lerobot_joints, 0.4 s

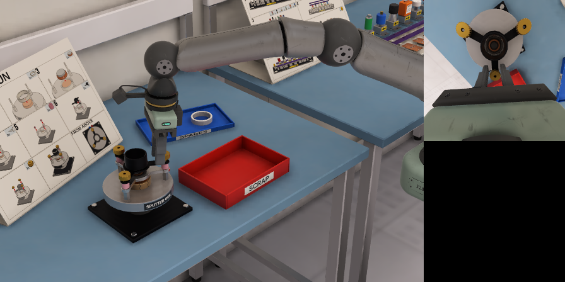R joints 27 55 -10 42 9 77 -7, 654 -371 1001, 9 -5 -100, -46 -89 0, 26. Torso joints 494. Base. Camera 1445 669 1810, -58 -63 -51, -73 68 -2
{"j1.pos": 27.5, "j2.pos": 55.2, "j3.pos": -10.4, "j4.pos": 42.4, "j5.pos": 9.2, "j6.pos": 77.2, "j7.pos": -7.2, "grip.pos": 24, "t1.pos": 494.2, "forward.pos": 0.0, "left.pos": 0.0, "turn_left.pos": 0.0}

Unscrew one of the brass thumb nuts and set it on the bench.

{"j1.pos": 26.7, "j2.pos": 48.7, "j3.pos": -10.5, "j4.pos": 54.7, "j5.pos": 9.0, "j6.pos": 71.3, "j7.pos": -8.4, "grip.pos": 24, "t1.pos": 494.1, "forward.pos": 0.1, "left.pos": 0.0, "turn_left.pos": 0.0}
